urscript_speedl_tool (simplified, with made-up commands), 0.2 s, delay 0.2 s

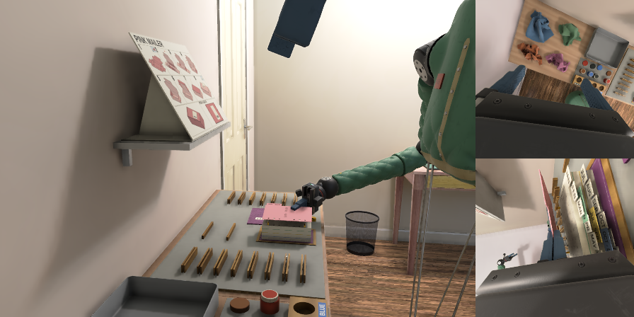R 201 469 1328, -72 18 -67, 5 98 21, 0. L 37 -31 286, -36 93 1, 5 0 100, 110. Base. Camera 573, 0 21 98, 100 1 0

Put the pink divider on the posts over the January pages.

right: speedl(in_tool([-0.003, 0.028, 0.010, 0.00, -0.04, -0.01]), a=5)
right: rq_move(255)
left: speedl(in_tool([-0.001, 0.000, -0.002, 0.00, 0.00, 0.00]), a=5)
left: rq_move(0)
set_base([0.000, 0.000, 0.00])
